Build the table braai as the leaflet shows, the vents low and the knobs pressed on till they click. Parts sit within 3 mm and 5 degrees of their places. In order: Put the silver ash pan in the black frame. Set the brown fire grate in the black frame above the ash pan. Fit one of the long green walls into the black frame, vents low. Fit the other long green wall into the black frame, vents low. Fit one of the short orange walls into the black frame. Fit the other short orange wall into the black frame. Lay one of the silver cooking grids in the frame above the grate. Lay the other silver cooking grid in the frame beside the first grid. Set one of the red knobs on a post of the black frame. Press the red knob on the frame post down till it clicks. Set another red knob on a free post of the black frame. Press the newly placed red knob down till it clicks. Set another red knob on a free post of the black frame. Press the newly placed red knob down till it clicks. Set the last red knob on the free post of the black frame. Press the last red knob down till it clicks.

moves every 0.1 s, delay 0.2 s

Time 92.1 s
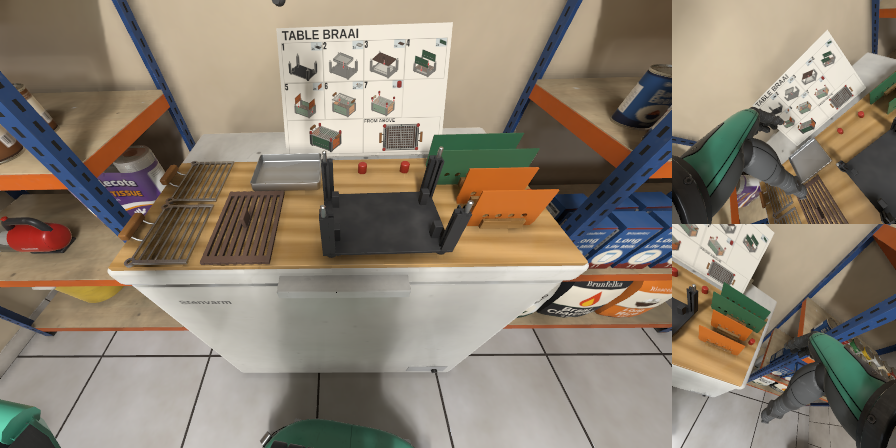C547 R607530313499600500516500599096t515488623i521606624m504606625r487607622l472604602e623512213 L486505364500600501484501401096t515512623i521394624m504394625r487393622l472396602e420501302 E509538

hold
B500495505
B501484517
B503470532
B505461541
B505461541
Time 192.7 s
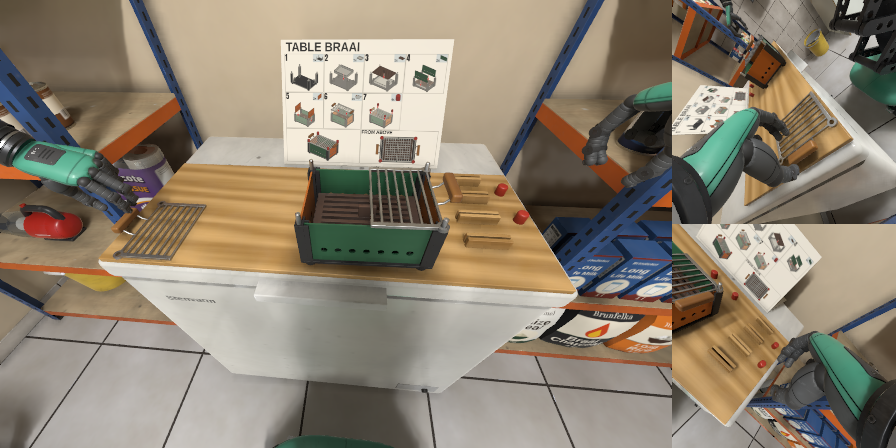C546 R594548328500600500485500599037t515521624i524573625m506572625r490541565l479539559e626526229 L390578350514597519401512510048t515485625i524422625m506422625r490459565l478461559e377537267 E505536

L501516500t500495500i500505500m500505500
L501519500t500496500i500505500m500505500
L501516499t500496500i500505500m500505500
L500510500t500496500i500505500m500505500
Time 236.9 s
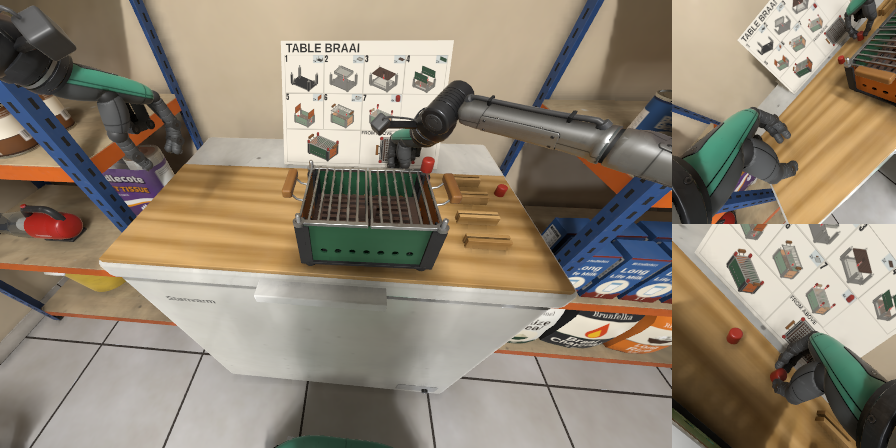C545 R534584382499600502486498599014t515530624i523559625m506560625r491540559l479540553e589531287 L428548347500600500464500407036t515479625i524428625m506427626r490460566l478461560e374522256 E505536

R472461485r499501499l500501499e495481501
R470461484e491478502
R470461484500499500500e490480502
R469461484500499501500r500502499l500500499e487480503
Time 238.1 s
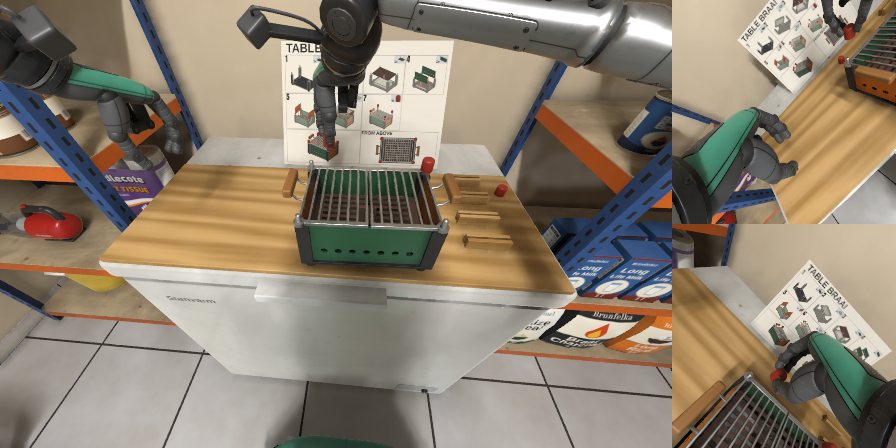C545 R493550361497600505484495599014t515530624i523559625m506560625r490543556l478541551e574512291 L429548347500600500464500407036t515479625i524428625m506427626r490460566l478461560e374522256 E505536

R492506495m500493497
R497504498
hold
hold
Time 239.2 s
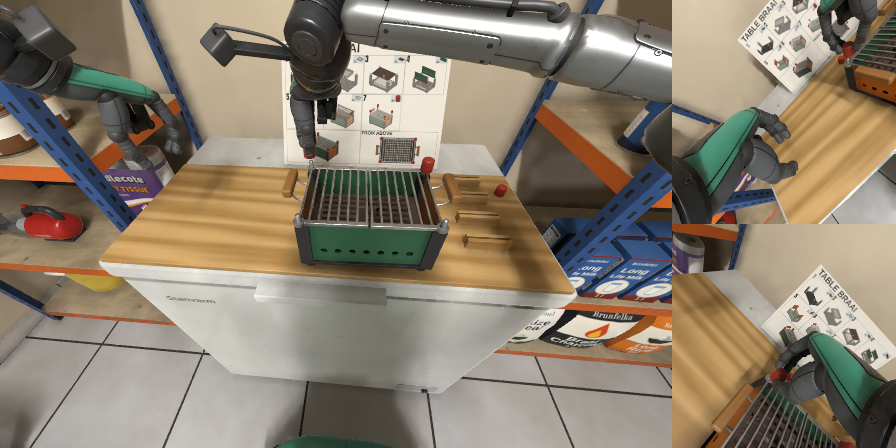C545 R486553357497600505484495599014t515530624i523559625m506560625r490543556l478541551e569513293 L428548347500600500464500407036t515479625i524428625m506427626r490460566l478461560e374522256 E505536

R500503502502500498500e498495499
R500503502502500498500e498499500
R500504501502500499500e498501501
R500506501
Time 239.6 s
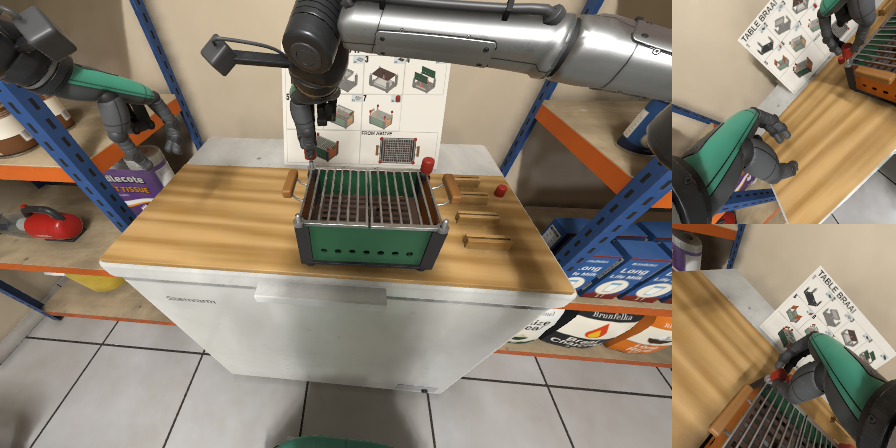C545 R486554358499600507484493598014t515530624i523559625m506560625r490543556l478541551e569512292 L429548347500600500464500407036t515479625i524428625m506427626r490460566l478461560e374522256 E505536

R500507501
R500508500
R500508499
R501506500
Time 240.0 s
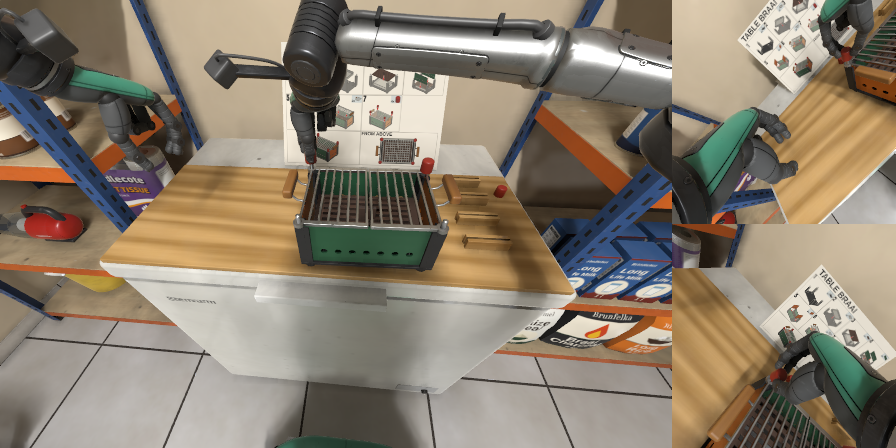C545 R486557359499600508484492598014t515530624i523559625m506560625r490543556l478541551e568513293 L429548347500600500464500407036t515479625i524428625m506427626r490460566l478461560e374522256 E505536

R500504500
hold
hold
hold
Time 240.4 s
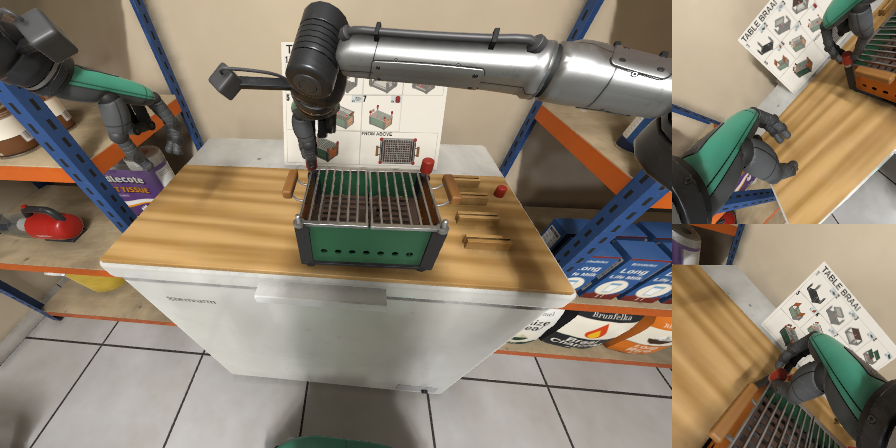C545 R486559359499600508484492598014t515530624i523559625m506560625r490543556l478541551e569514293 L429548347500600500463500407036t515479625i524428625m506427626r490460566l478461560e374522256 E505536

R500498499t500507499i500496499m500496499
Rt500499500i500499500m500499500
R500498500i500501500m500501500
R500497500t500499500i499502500m500502500
R500493499t500499500i500503500m500503500
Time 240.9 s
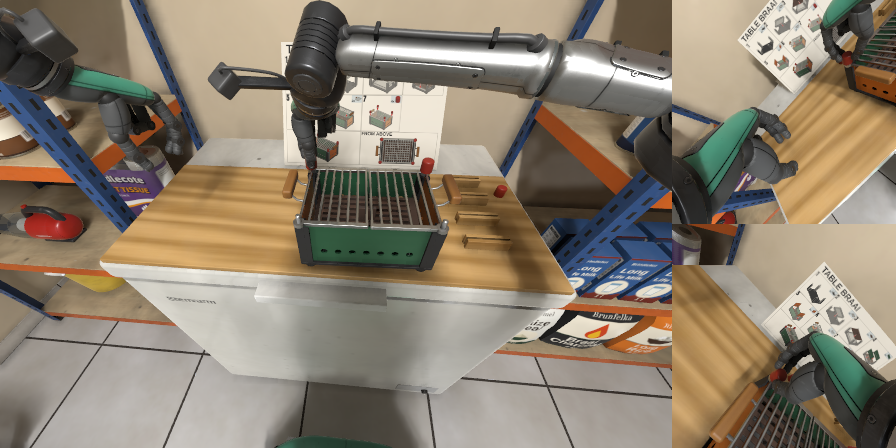C545 R486559359499600508484492598016t515529625i524559626m506561626r490543556l478541551e569514293 L429548347500600500464500407036t515479625i524428625m506427626r490460566l478461560e374522256 E505536

R500488500t500498500i500503500m500503500
R500486502t500492500i500511500m500509500r500498504l500499503
R499487506t500491500i500512500m500511500r500499503
R498491513t500494500r500498507l501498506
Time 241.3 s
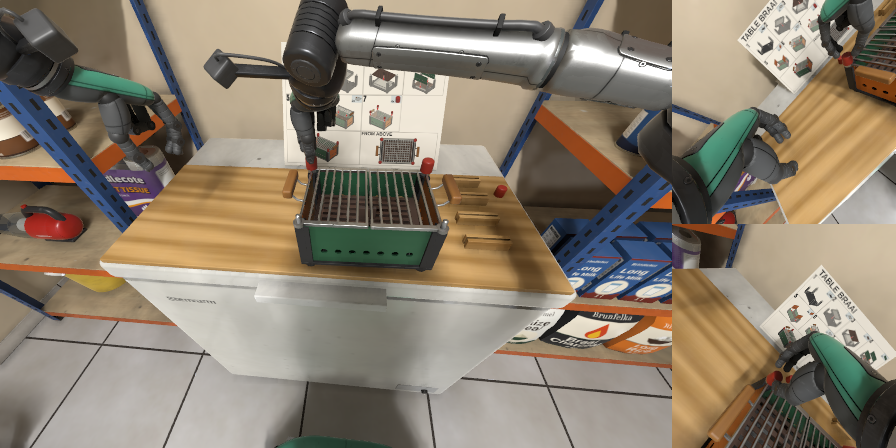C545 R486555359499600509484491598022t515527624i523563626m506564626r490543556l478541551e568513293 L429548347500600500464500407036t515479625i524428625m506427626r490460566l478461560e374522256 E505536

R496497518
R496503516r500500504l500500503
R498507510m501500500r500500502l500500502
R500510504r500500502
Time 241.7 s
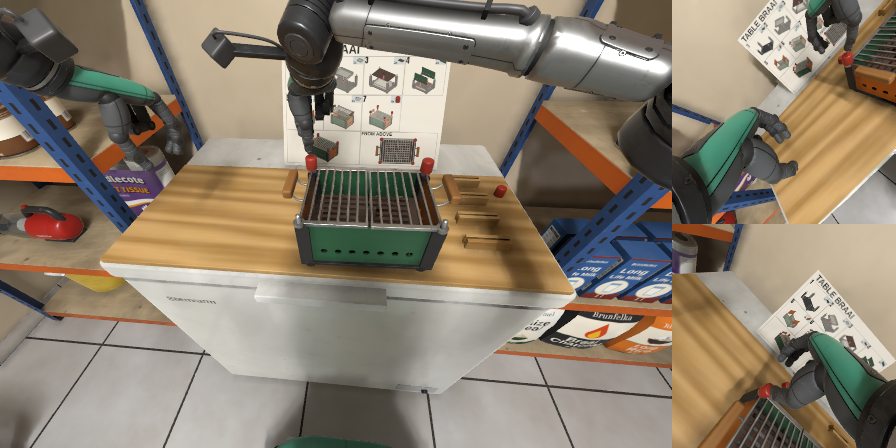C545 R485553365499600508484492598040t515520624i523574626m506574626r490541563l479539557e565513293 L429548347500600500464500407036t515479625i524428625m506427626r490460566l478461560e374522256 E505536

R501511501e500502501
R500510499r500500502l501500501
R501511500500500499500
R501511501
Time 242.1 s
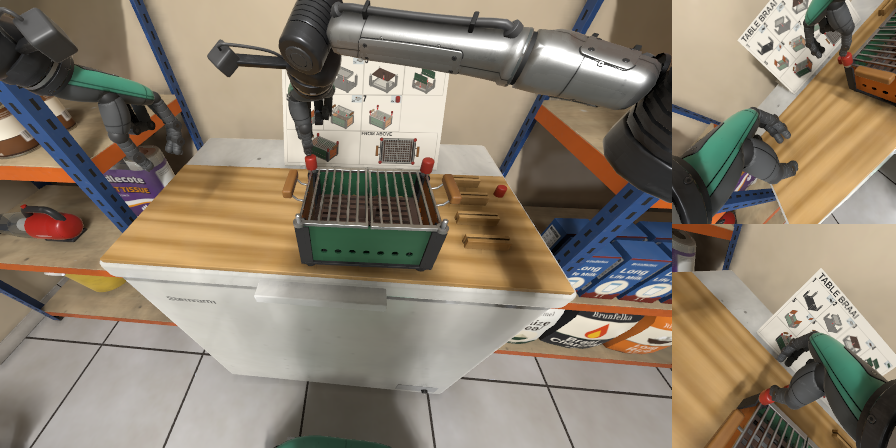C545 R485556366499600509484491598039t516520624i523574626m507574626r490541565l478539558e563514294 L429548347500600500463500407036t515479625i524428625m506427626r490460566l478461560e374522257 E505536

Rt500497501
Rt499496501
Rt499495501
R501511501
R501513501t499494501
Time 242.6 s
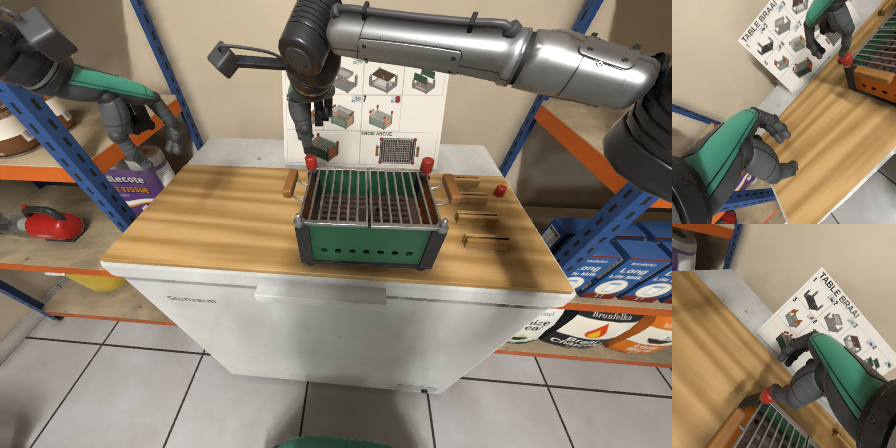C545 R485556366499600508484492598037t515522624i523574626m507574626r490541566l479539559e563514295 L429548347500600500464500407036t515479625i524428625m506427626r490460566l478461560e374522257 E505536

R501516502t499493501
R501518502
R501520502t500492502
R501520502 L500501503
Rt500491502
Rt500490502
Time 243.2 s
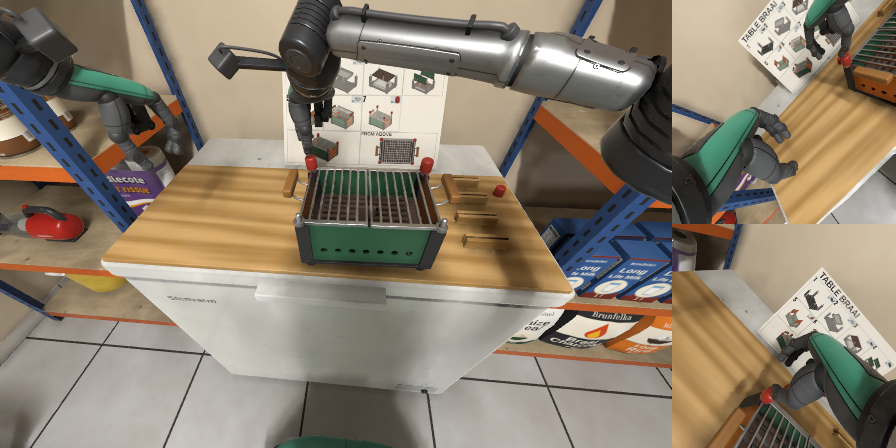C545 R484556367499600508484492598037t515522623i523574626m507574626r490541566l479539559e563515295 L429548347500600500464500407036t515479625i524428625m506427626r490460566l478461560e374522257 E505536

Rt500489502
Rt500488502
R502521504
R502521506t500488502
R502521506t500488502
Rt500488502
